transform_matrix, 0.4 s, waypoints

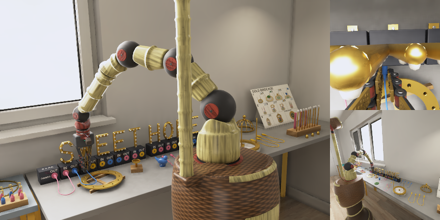R 672 304 46, 5 -1 -100, 0 -100 1, 10. Base. Camera -812 770 671, 82 -52 -22, -54 -84 -3
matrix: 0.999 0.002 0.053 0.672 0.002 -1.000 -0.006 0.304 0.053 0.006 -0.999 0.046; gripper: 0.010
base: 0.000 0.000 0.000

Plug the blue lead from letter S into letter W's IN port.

matrix: 0.999 0.001 0.051 0.670 0.002 -1.000 -0.008 0.304 0.051 0.008 -0.999 0.047; gripper: 0.022
